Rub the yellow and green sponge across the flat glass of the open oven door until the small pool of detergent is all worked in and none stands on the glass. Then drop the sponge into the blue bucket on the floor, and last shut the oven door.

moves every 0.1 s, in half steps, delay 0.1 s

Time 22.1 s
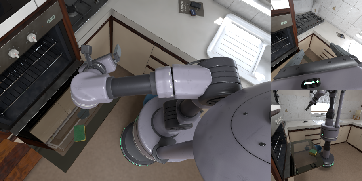C568 R485649345508560580587457524110e557589293

hold
R500502500500502500500
R499506498500506500500
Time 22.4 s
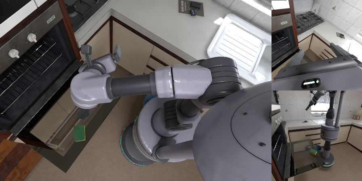C568 R485649345508560580587457523110e557589293

R498512494500510503500
R497520492500516503500
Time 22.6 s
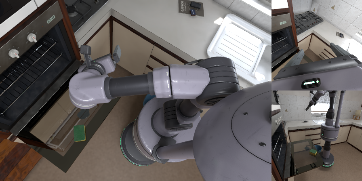C568 R484650345510560579588458521110e555589293

R496528491500524503500
R493536488500528503500
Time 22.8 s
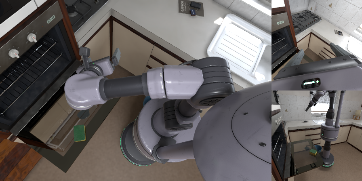C568 R484652344515560578590459514110e552589293

R491540484500532503500
R493542483501534504500
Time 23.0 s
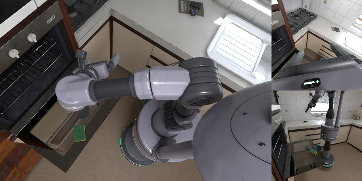C568 R483656342523561576591460504110e546591292

R493542483501536504500
R493542483499536506500
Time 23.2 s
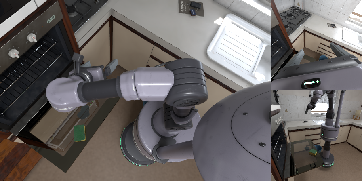C568 R483661340532561573592461491110e538592292

R493544483499536506500
R493544483501536504500
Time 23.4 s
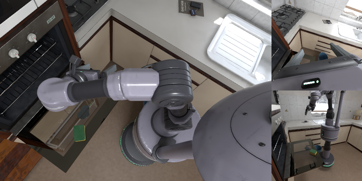C568 R482667338543562566590464475110e527597293

R493542483501534504500
R491542482501534504500
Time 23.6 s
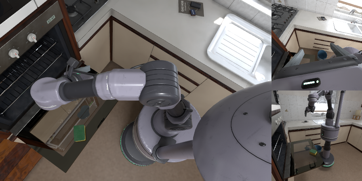C568 R481670336549562562587465466110e523598293

R493542483502536506500
R491544482502536506500
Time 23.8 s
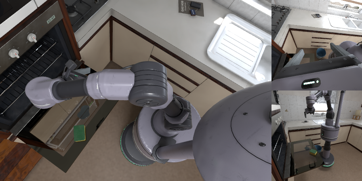C568 R480675334555562555583467454110e517602294

R491542482502534503500
R491542482502534503500
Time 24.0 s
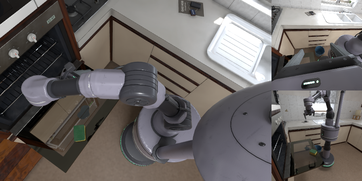C568 R479680332561563548576469443110e512605295

R490542480501536504500
R490542480501536504500
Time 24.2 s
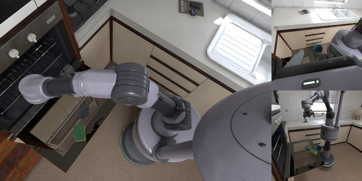C568 R478684330567563540568470433110e507609297

R489542481504536505500
R489544481504536505500
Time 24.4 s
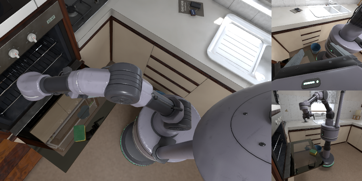C568 R477689328571563531559472424110e503614299

R489544481502536503500
R489542481502536503500
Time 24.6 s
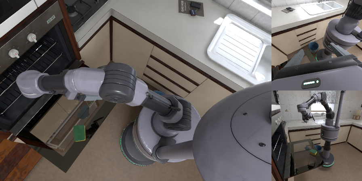C568 R475694326574564522548474416110e499618301

R487542479502536503500
R489542478502536503500
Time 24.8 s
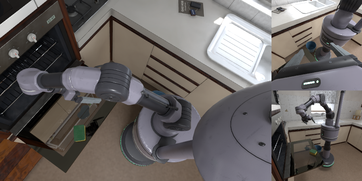C568 R474698324576564513536475410110e496622303

R487542479505534504500
R486542481505536504500
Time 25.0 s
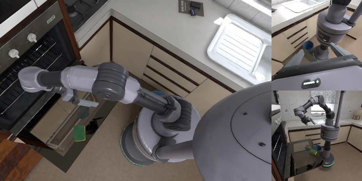C568 R473703321576565503524477406110e493626305

R486542481502536503500
R486542481502536503500
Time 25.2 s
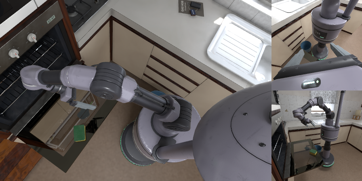C568 R471709318575565492508479402110e490631308

R486542481504536502500
R486542481504536502500
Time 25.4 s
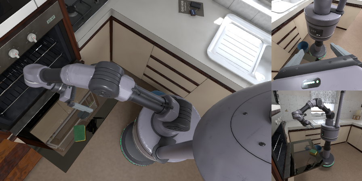C568 R470712317574565485498481402110e490633310

R485542479504538502500
R483542480504538502500
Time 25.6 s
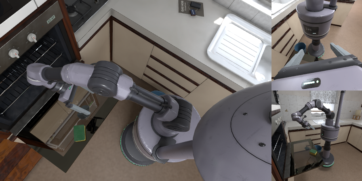C568 R468718314571566474481483403110e488637313

R483542480504536502500
R484542482504536502500
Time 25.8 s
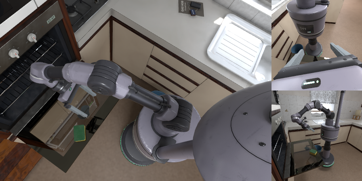C568 R466722312568566468471484406110e488638314

R481542481504536502500
R481542481504538502500
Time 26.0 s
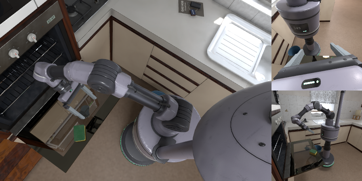C568 R465726310563566460458486410110e487640316

R483542483506538501500
R483542483506536501500
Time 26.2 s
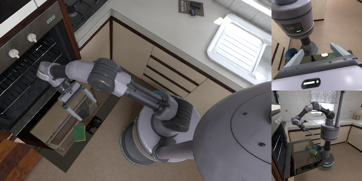C568 R463731308558567453446488417110e487642318

R481542481504536502500
R480542483503538500500
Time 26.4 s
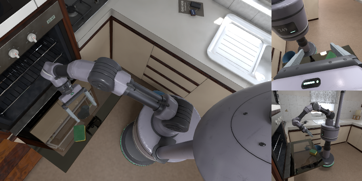C568 R460737305550568445433490427110e487644320

R481542484504538499500
R481542484506536501500
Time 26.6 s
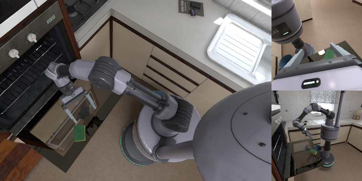C568 R458741304542568440423492437110e487645322

R481542484506536501500
R481542484504538499500
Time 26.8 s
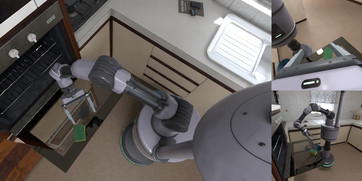C568 R456746302535569436415493447110e487646323

R481542484504538499500
R481542484504538499500
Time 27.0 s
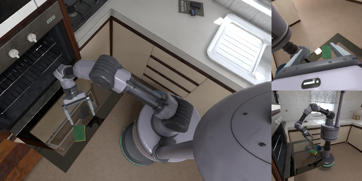C568 R455750300528569433410495456110e488646324

R482542486504538499500
R481542487502536499500
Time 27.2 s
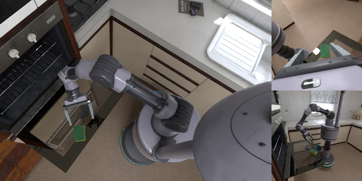C568 R453754298520569431405496469110e488647325

R481540487502536499500
R481540487503536498500
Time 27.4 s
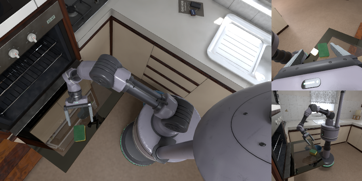C568 R451759297511569429402498482110e488648326

R485534489504532499500
R488528491504526499500
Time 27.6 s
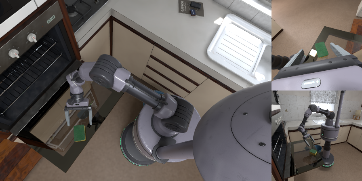C568 R449763295503570428400499495110e487649326

R491520494503520500500
R492514496502512499500
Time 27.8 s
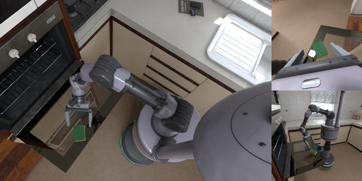C568 R447766295497571429400500504110e487650326

R496508498500506500500
hold
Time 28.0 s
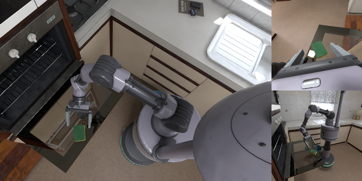C568 R447767294495571429400501508110e487650326

hold
R500502500501500502497
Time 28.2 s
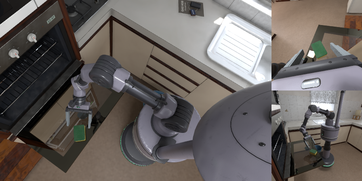C568 R447767294494570429400500508110e487650326

R498510497
R497522492
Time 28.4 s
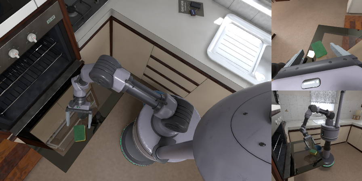C568 R447768294494571430400499508110e487650326

R493544488
R490560483500502500497
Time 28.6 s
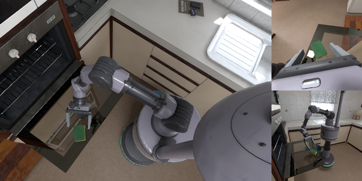C568 R446771293494571430400499508107e486652326

R490564480
R492560479500502500497
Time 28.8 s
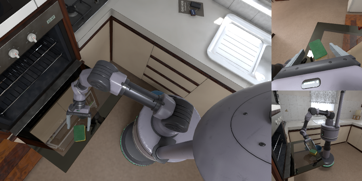C568 R445778291494570429400500509104e485658325

R493550478
R495538479501502502497
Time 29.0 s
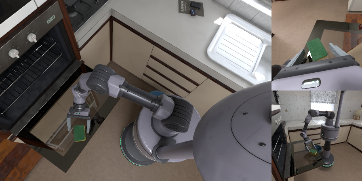C568 R444785288494570429400500509101e482667323

R498524484
R497512490501502502497
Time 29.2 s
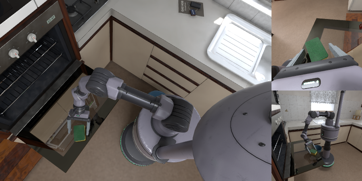C568 R444788286494570429400500509098e482669322

R499506496
R500502500500500500497
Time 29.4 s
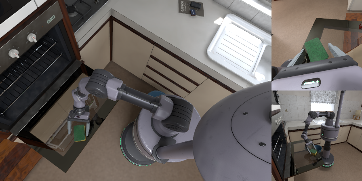C568 R444789285493571429400500509095e482669322

R500500500
R500500500500500500497
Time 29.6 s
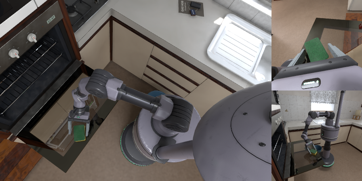C568 R444789285493570429400500509092e482670322

hold
R500500500500500500497
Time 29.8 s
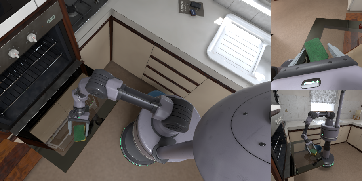C568 R444789285493571429400500509089e482670322

hold
R500500500500500500497
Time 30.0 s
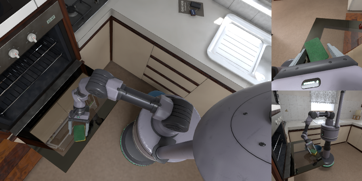C568 R444789285493570429400500509086e482670322

hold
R500500500500500500497
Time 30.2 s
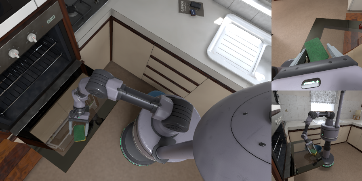C568 R444789285493571429400500509083e482670322

hold
R500500500500500500497
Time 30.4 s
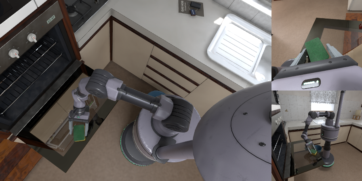C568 R444789285493571429400500509080e482670322

hold
R500500500500500500497
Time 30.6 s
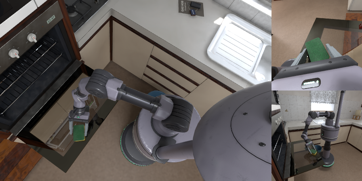C568 R444789285493571429400500509077e482670322

hold
R500500500500500500497
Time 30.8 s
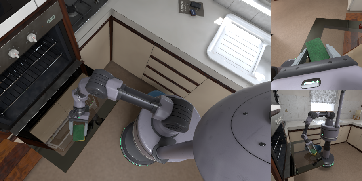C568 R444789285493571429400500509074e482670322

hold
R500500500500500500497
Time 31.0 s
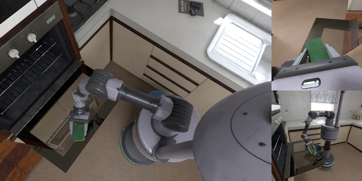C568 R444789285493571429400500509071e482670322

hold
R500500500500500500497
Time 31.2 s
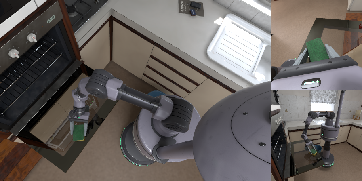C568 R444789285493570429400500509068e482670322

hold
R500500500500500500497
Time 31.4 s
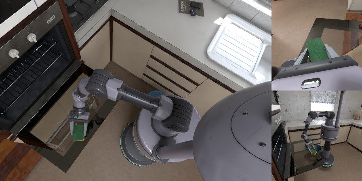C568 R444789285493570429400500509066e482670322

hold
R500500500500500500497
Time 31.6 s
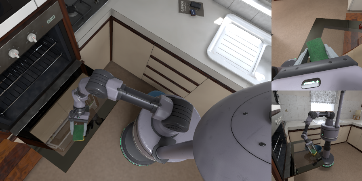C568 R444789285493570429400500509063e482669322

hold
R500500500500500500497
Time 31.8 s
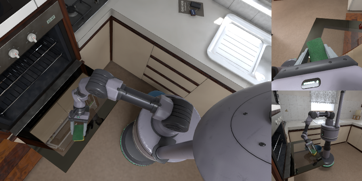C568 R444789285493570429400500509061e482669322

hold
R500502500500500500497
